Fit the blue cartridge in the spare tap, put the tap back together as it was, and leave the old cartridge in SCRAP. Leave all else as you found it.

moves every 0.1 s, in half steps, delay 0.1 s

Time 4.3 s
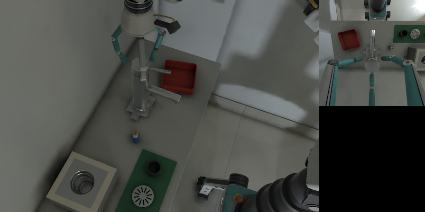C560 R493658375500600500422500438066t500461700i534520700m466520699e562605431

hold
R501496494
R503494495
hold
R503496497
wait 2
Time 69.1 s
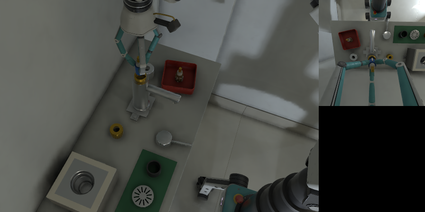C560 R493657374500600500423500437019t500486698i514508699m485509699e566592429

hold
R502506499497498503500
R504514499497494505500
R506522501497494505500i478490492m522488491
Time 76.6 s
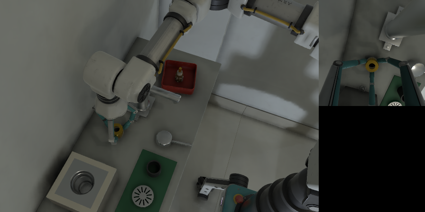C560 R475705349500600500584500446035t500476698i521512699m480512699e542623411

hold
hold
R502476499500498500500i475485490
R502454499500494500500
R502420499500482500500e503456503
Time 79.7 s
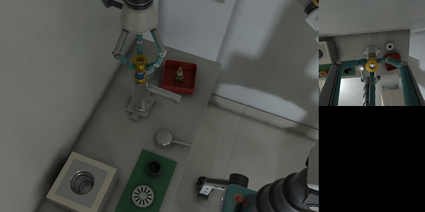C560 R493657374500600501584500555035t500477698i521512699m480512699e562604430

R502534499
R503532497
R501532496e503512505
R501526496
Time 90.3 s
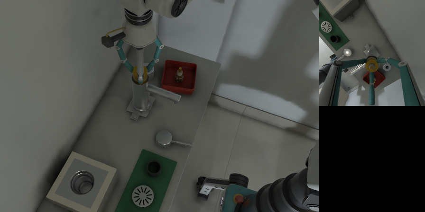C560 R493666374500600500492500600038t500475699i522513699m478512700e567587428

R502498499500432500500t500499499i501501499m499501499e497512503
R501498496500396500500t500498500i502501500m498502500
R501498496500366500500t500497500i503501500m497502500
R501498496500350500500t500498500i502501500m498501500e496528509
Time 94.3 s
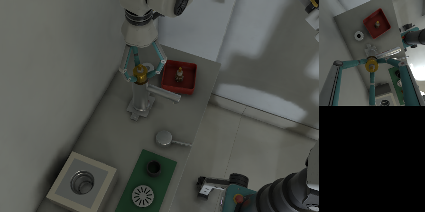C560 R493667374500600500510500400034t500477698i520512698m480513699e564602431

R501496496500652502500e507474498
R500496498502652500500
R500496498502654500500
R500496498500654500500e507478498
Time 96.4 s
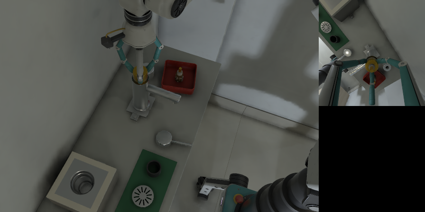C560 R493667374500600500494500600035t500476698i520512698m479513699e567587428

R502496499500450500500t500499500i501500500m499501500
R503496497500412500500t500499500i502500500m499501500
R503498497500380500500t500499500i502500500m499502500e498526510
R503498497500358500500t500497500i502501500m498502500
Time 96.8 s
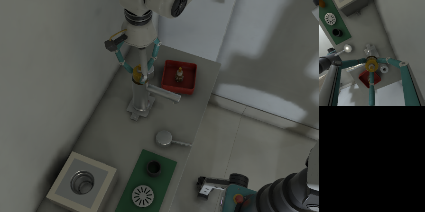C560 R493666374500600500463500593040t500474699i522514699m477513699e567589429

R502498499500348500500i502501500e496530509
R500496498500344500500t500499500i501501500
R500498498500342500500t500499500i501501500m498500500e496524507
R501498496500342500500i502501500m498500500
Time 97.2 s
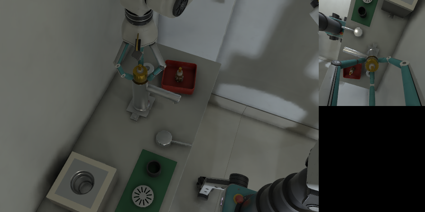C560 R493666375500600500403500522045t500471699i524515699m475515699e566594430

R501498496500342500500t500498500
R503498497502344500500t500498501i502500501e493528504
R500498498502344500500
R501498496502344500500e499522506
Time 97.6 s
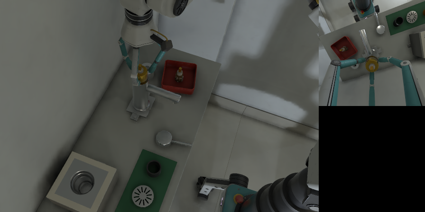C560 R493667374500600500415500447048t500469699i527515699m474515699e565598431

R501496496500342500500
R501498496500342498500
R500498498500342498500e495524503
R500498498500342500500
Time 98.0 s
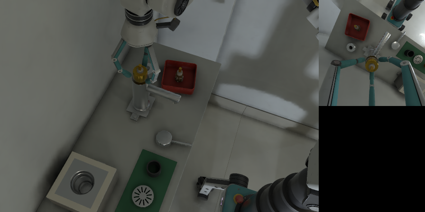C560 R493667374500600500499500400049t500469700i527515700m474515699e564602431

R503498497500344500500e501518506
R503496497500344500500
R503498497502344500500
R501498496502342500500e499518504
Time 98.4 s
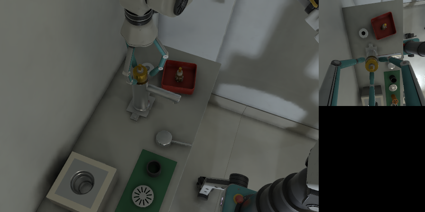C560 R493666374500600500569500428049t500469700i527515700m474515699e564605432

R500500498500342500500
R500496498500342500500
R501496496500348500500e499522504
R503498497500380500500
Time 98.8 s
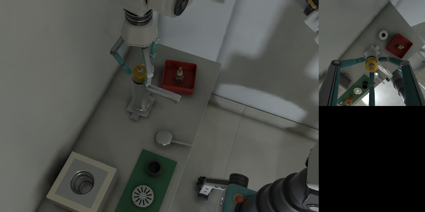C560 R493666374500600500598500520049t500469700i527515700m474515699e563608432

R503498497500420500500t500503500i497499500m502499501
R502498499500456500500t500505500i495498500m504498501
R500498498500478500500t500506500i495498500m504498500
R500498498500492500500t500505500i495497500m505497500
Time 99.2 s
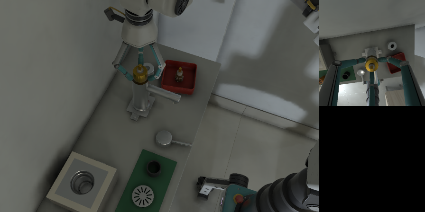C560 R493666374500600500585500553042t500473700i523514700m476514700e563609432

R501498496500508500500t500510497i488493496m512493496
R503498497502552500500t500522492i474484489m527484489e504490501
R503498497502598500500t500530489i464479483m536479483
R501496496500632500500t500527490i467482485m532479485
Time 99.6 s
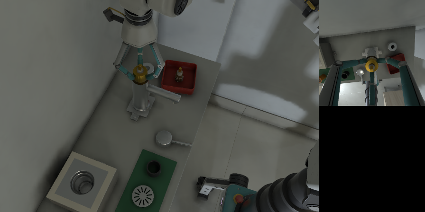C560 R493667374500600500591500542035t500476699i521511699m480513699e563608432

R503496497500646500500t500528490i464482484m533477484e506484501
R502496499500652502500
R502496499502654500500t500528490i463481483m534476483
R503496497500654500500e506480501
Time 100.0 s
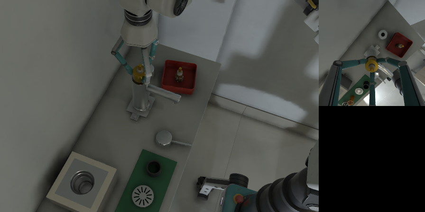C560 R493667374500600500593500463034t500477698i520511699m480513699e563606432

R501496496500654500500
R501496496500654502500t500529490i463480483m535475483
R501496496501654502500e506482499
R502496499500654500500
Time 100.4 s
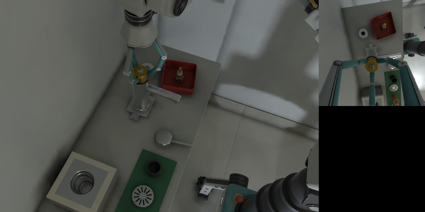C560 R493667374500600500531500405034t500477698i520511699m480513699e564602431

R500496498500654500500
R500496498500654500500e505478497
R502496499500654500500
R502496499500654500500t500528490i463481483m534475483
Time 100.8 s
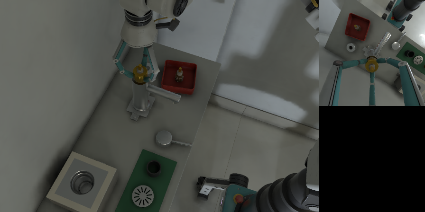C560 R493667374500600500438500421034t500477698i520512699m480513699e565599431

R500496498500652500500e505480497
R502496499500652500500
R503496497502654500500e507472496
R502496499502654500500
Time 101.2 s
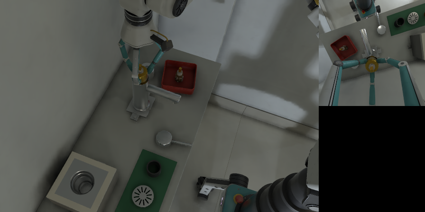C560 R493667374500600500401500485034t500477698i520512699m480513699e566595430

R502496499502654500500i462481483m534474483
R502496499500654500500e507476496
R502496499500654502500
R502496499500654502500
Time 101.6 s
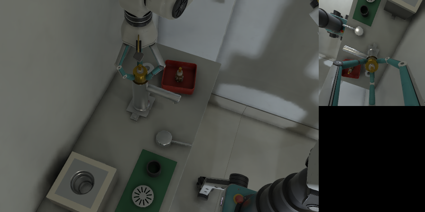C560 R493667374500600500425500566034t500477698i520512699m480512699e566591429

R502496499500646500500e508474494
R502496499500606500500
hold
hold
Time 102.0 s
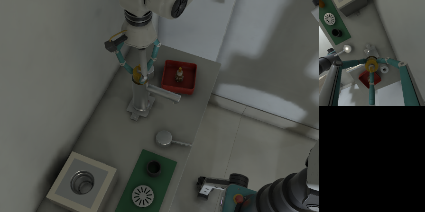C560 R493667374500600500492500600034t500476698i519512699m480512699e567587428

hold
hold
hold
R503496497500498500500t500515496i481490493m518487493
R503496497500494500500t500501500i500500501m500500501
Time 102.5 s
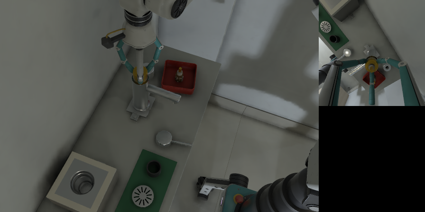C560 R493667374500600500494500600034t500476698i520512699m480512699e567587428

R503496497500476500500t500499500i501500500m499500500
R503496497500452500500t500498500i501501500m499501500
R502498499500412500500i501500499m499501499
R502498499500380500500t500498500i501500500m498501500e496522507
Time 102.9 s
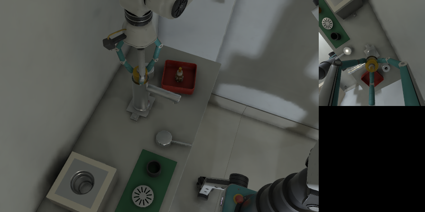C560 R493667374500600500478500598039t500474699i522514699m478513699e567589429

R501498496500356500500t500497500i502500500m497501500
R501498496500348500500i502501500m498501500
R501498496500344500500t500500499e496530509
R500498498500344500500t500500501i502501500m499501500
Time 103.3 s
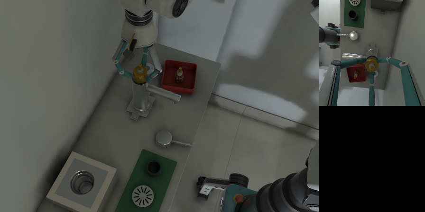C560 R493667374500600500415500553045t500471699i524514699m475514699e566593430

R502498499502344500500t500499500i502501500m499501500
R501498496502344500500t500498501e495524505
R501498496502344500500m499500500
R501498496500342498500i501500500
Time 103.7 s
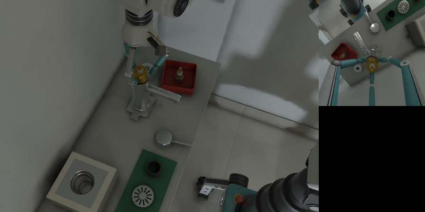C560 R493667374500600500409500458048t500470699i526516699m474515699e565597431

R503496497500342498500e499522506
R502498499500342498500
R500496498500344500500
R501498496500344500500e495526505
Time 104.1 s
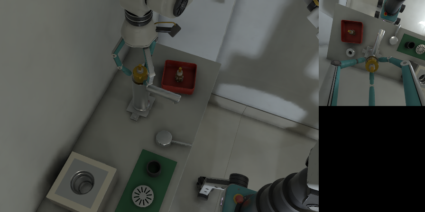C560 R493667374500600500466500406048t500469699i526515699m474515699e564601431

R501498496500344500500
R501498496500344500500e499516506
R503498497502344500500
R502498499502344500500
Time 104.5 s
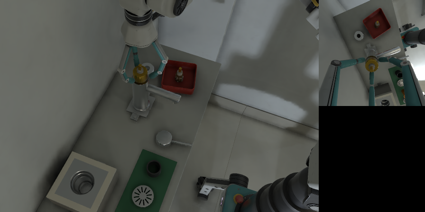C560 R493667374500600500551500414048t500469699i526515699m474515699e564604431

R500496498500344500500e499520504
R501496496500342500500
R501498496500342500500
R501498496500350500500e499522504
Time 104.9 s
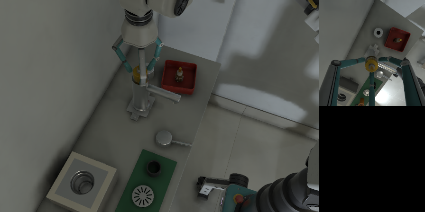C560 R493667374500600500600500496048t500469699i527515699m474515699e563607432

R502500499500382500500
R502498499500420500500t500502500i498499500m502499500
R502498499500456500500t500505500i496498500m504498500
R501498496500478500500
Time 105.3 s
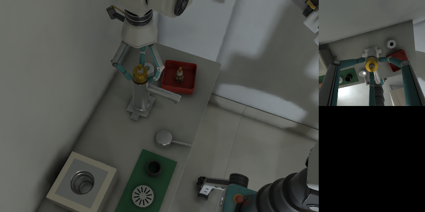C560 R493667375500600500587500550044t500472699i525514699m476514699e563609432

Rt500505500i496498500m504498500
R501498496502508500500t500501500i500499500m500500501
R502496499502550500500t500514495i483490494m517490494e502494500
R502498499500598500500t500526491i468482487m532481487
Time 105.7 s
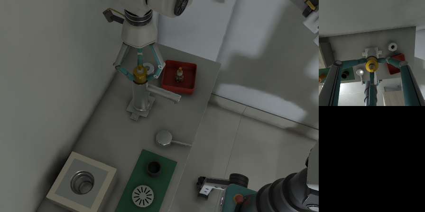C560 R493667374500600500586500550039t500474700i523513699m478513700e562609432

R502498499500632500500t500527491i467482487m532481486e506484501
R502496499500648500500t500526491i467483486m532479486
R503496497500652500500t500526491m531479486e508480502
R503496497500654500500t500528490i466483485m533478484
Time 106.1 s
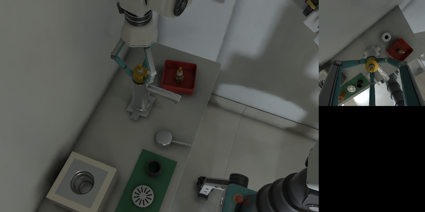C560 R493667374500600500596500471034t500476698i520511698m480513699e563607432

R503496497500654502500t500527491m532478485
R503496497502654500500e504482501
R501496496502654500500
R501496496500654500500t500528490i466482485m534477484e505476497
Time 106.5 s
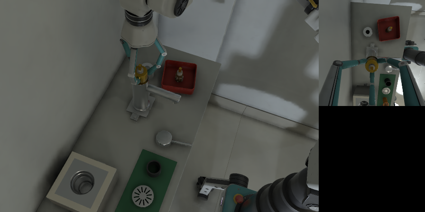C560 R493667374500600500539500408034t500477698i520512698m480513699e564603431

R501496496500654502500i465481484
R500496498500654502500t500529490i464481484m535476483
R500496498500654500500t500529489i463480483m536475482e506482499
R500496498500656500500t500530489i462480482m537475481
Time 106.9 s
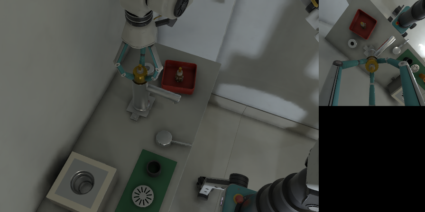C560 R493667374500600500455500411034t500477698i520512698m480513699e565600431

R500496498500656500500t500532487i459478480m539473479e505478497
R500496498500654500500t500533487i458477479m541472478
R500496498500654500500t500535486i457477478m542471477e507472496
R500496498500654500500t500536486i455476477m543470476
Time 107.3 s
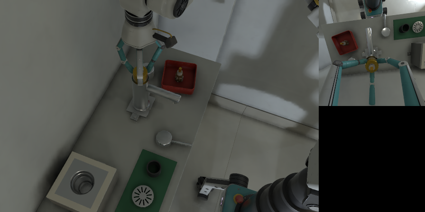C560 R493667374500600500403500477034t500477698i520512698m480513699e565597431

R500496498502654500500
R502496499502654500500
R502496499500654500500t500535486e505478495
R502496499500652500500
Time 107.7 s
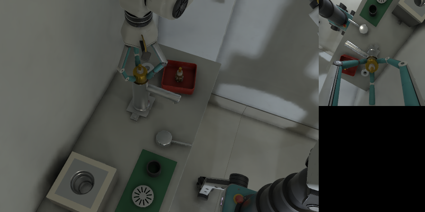C560 R493667374500600500420500560034t500477698i520512698m480513699e566592429

R502496499500638500500i456477478m542470477e508472494
R502496499500618500500
R502496499500590500500
R502496499500564500500
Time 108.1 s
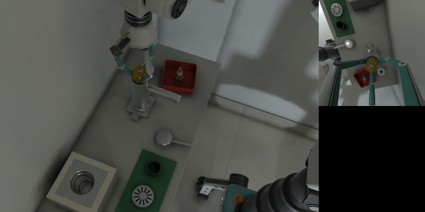C560 R493667374500600500472500596034t500477698i520511698m481513699e567588428

R502496499500538500500i454479478m540469477
Rt500534487i453481477m538467477
Ri453483478
Rm536465478
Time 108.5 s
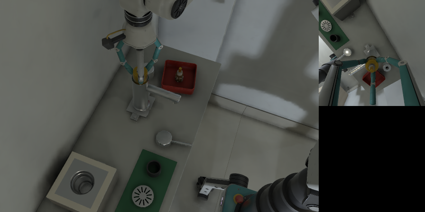C560 R493667374500600500494500600034t500477698i522509698m482515698e567588428

hold
Rt500533487i453484478m536465478
Rt500517495i475491492m520483492
Rt500501500i500499500m501500500
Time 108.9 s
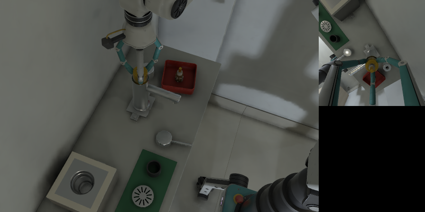C560 R493667374500600500494500600035t500476698i522509699m482515699e567588428

Rt500499500i501500500m500501500
Rt500499500i501501500m499501500
Rt500499500i500501500m498501500
Rt500498500i501502500m498501500
Rt500494500i504505500m493502500
Rt500493500i504506500m493501500
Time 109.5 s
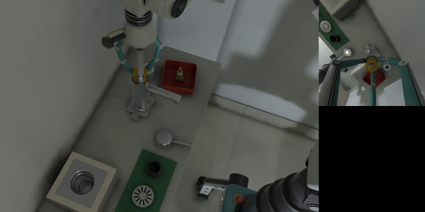C560 R493667375500600500494500600047t500470698i526513699m476517699e567588428

Rt500496501m494500500
hold
R501486496t500495501i505503501m494502501
R501468496t500493500i506503500m494503500
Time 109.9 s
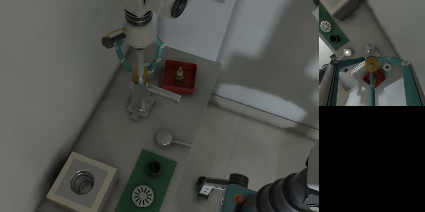C560 R493666375500600500494500600058t500465699i531517699m470518700e567588428

R501444496t500494500i505503500
R501428496m497501500
R503424503
R505430514500496500500e519472498
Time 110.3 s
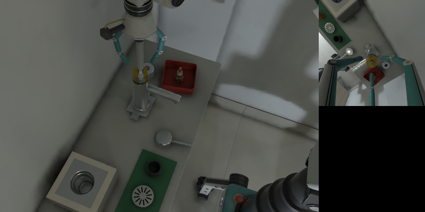C560 R493656375500600500494500600066t500461699i534519699m466520700e568584427

R509452539500492500500e528488513
R511478573502486500500
R515512596500480500500
R515546607500474500500
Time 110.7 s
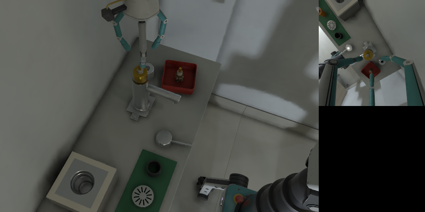C560 R495653387500600500486500599066t500461699i534519699m466520700e574584431

R515576598500470500500
R514600584502466500500e536564546
R511616564502466500500e528562538
R509624547502466500500e518560529
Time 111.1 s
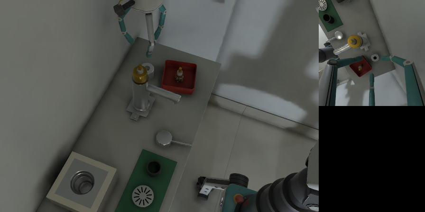C560 R497669401500600500468500595066t500461699i534519699m466520700e580594438

R506624532500470500500e507562522
R505616520500476500500e502558517
R503596511500482500500e501548513
R503566503e497530505
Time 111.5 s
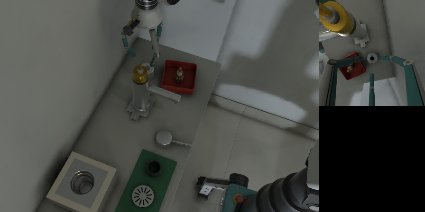C560 R497688405500600500455500589066t500461699i534519699m466520700e580603441

R502540500502494500500
R500520498
hold
R503502497
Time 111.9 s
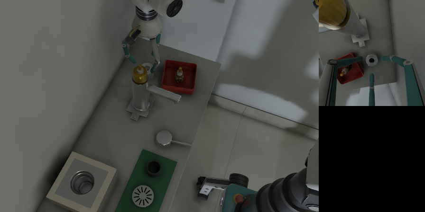C560 R497692405500600500454500589066t500461699i534519699m466520700e580605442

hold
hold
hold
R500514498
R500532498
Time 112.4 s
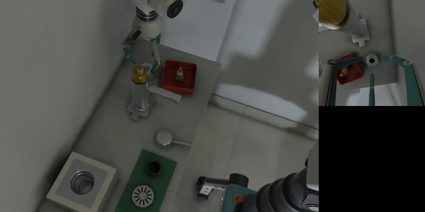C560 R497693405500600501454500589066t500461699i534519699m466520700e580605442

R500552498
R501556496
R501546496
R503532497500500502500
